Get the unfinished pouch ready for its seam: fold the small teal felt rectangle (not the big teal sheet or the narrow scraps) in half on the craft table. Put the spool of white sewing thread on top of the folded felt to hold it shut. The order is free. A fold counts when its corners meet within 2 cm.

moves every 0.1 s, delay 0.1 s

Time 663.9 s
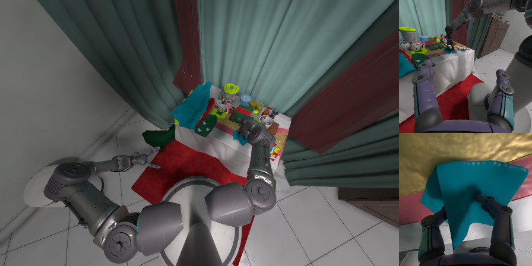C562 R571705352505600503577498437012t500494590i508512593m492521595e563627309 L450657299598507518518492402083t500550596i508451597m492451597e403606265

Rt500516490i500478489m500474487
Rt500514493i500478490m500479490
Rt500515492i500478489
Rt500516488i500477486m500478488
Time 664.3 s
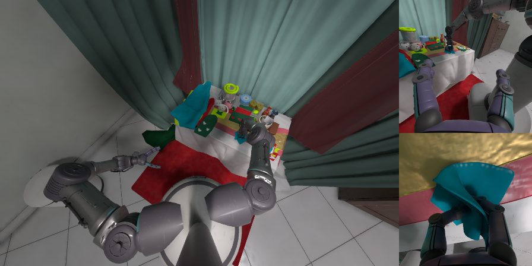C562 R570705352505600503577498437000t500500588i508507594m492509594e563627309 L450657299598507518518492402083t500550596i508451597m492451597e403606264

Rt500518486i500475484m500477486
Ri500474484m500476486
Rt500518485
Rt500519484i500474483m500476485
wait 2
R508504502502501498500t500515490i500478488m500480490
R516503503503503497500t500494506i500500501m500501502
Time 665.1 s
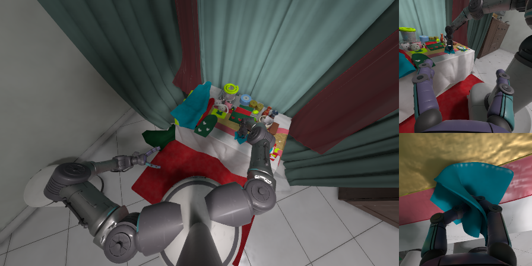C562 R570705352505600503577498437000t500501589i508507595m492508595e563627309 L450657299598507518518492402083t500550596i508451597m492451597e403606264

R517503503504504496500t500463510i500529504m500529504
R514504502504503496500t500454506i500540500m500540501
R508504501t500454499i500544497m500545498
R502507500500501499500t500459490i500536491m500542492
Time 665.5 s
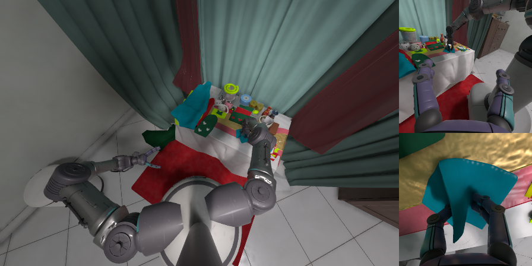C562 R576704354511599508574497433030t500480599i508524600m492518599e564627308 L450657299598507518518492402083t500550596i508451597m492451597e403606265

R500507500500501499500t500473488i500511496m500535488
R499504500i500498500m500523488
R498502501501500500500t500499500m500504498
R498501501t500510506m500489506
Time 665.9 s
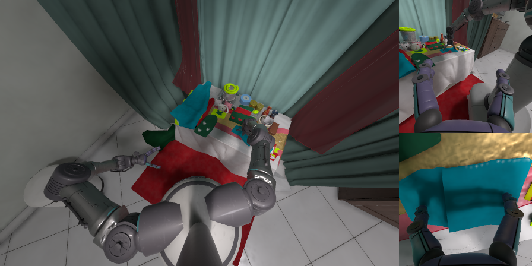C562 R576705354512599508573497432083t500440589i508552595m492561590e563628308 L450657299598507518518492402083t500550596i508451597m492451597e402606264

R498501501t500512507m500485508
R498501501t500510505i500498501m500488506
R498502500t500507503i500498501m500493503
R498502500t500507503m500494502
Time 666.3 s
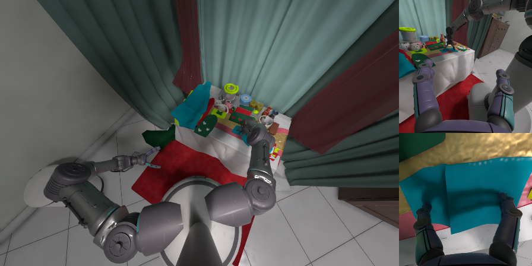C562 R575705355512599509574497432083t500447594i508548596m492552595e563628308 L450657299598507518518492402083t500550596i508451597m492451597e403606264

R498502500t500507503m500493502
R498503500t500507502m500493502
R498503500t500507502m500494502
R498503499499500500500t500506502m500494502
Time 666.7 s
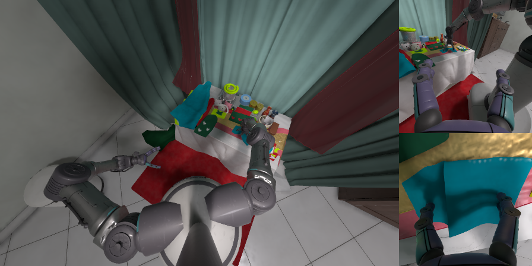C562 R575705355512599509573498432083t500451595i508547597m492549596e563628308 L450657299598507518518492402083t500550596i508451597m492451597e403606264

R498503499
R497503499499500500500
R497504499
R497504499
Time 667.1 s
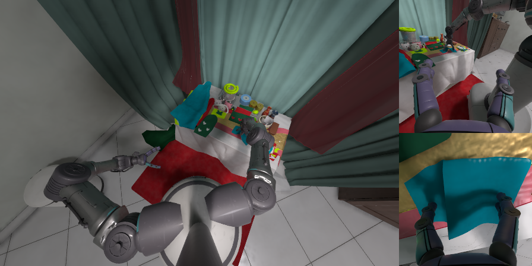C562 R574705355511599509573498432083t500453596i508547597m492547597e562628309 L450657299598507518518492402083t500550596i508451597m492451597e403606264

R497504499t500502501
R497504499499500500500
R497504499t500500501
R497504498498500500500
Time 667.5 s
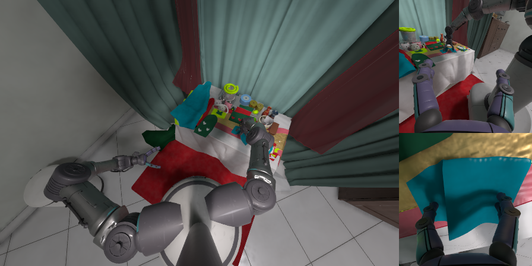C562 R573704355511599509573498431081t500455597i508547597m492547597e562628309 L450657299598507518518492402083t500550596i508451597m492451597e403606264

R496504498t500498500
hold
R498505499t500498499m500498501
Rt500498499
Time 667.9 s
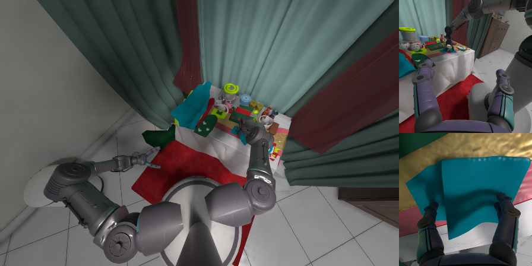C562 R572704355511599508572498431081t500455597i508547597m492546597e562627309 L450657299598507518518492402083t500550596i508451597m492451597e403606264

Rt500497499m500498501
Rt500497499m500498501
Rt500497499m500498501
R499504499
Rt500498499m500498501
hold
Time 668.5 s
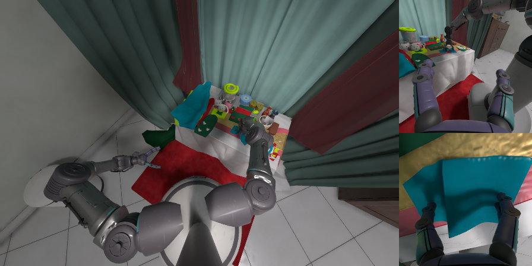C562 R572705355511599508573497431083t500452596i508547597m492547597e561628309 L450657299598507518518492402083t500550596i508451597m492451597e403606264

Rt500502500i500498500m500498500
Rt500506501i500495500m500496500
R500504498
R501503498499500501500t500507501i500496500m500495500
Ri500495500m500494501
R501503498t500506501i500495500m500494501
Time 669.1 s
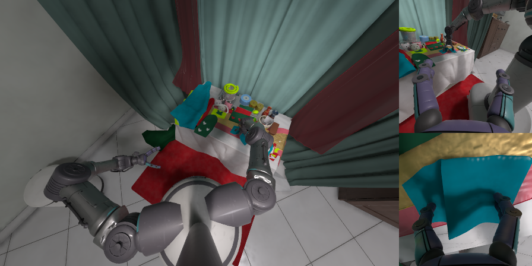C562 R572705355510599507573498431080t500453595i508542597m492546596e561628309 L450657299598507518518492402083t500550596i508451597m492451597e403606264

R501503498t500506501i500495500m500493501
R501503498499500500500t500506501i500495500
R501503498t500506501i500495500m500493501
R501503498t500506501i500495500
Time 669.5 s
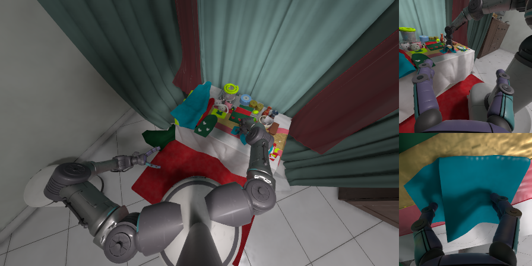C562 R572705355510599507573497432074t500455595i508538597m492543596e562628309 L450657299598507518518492402083t500550596i508451597m492451597e403606264

R501503498499501501500t500506501i500495500m500493501
R501503498t500506501i500495500
R501503498499500501500t500506500i500495500
R501503498i500495500m500494500
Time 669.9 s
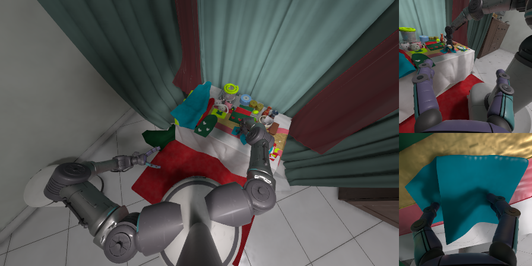C562 R572705354509599506572498431068t500457595i508533597m492540596e562628309 L450657299598507518518492402083t500550596i508451597m492451597e403606264

R501503498t500506500i500495500m500494500
R501503498t500505501i500495501m500494501
R501503498499500501500t500505501i500495500m500493501
Rt500506501i500495500m500493501
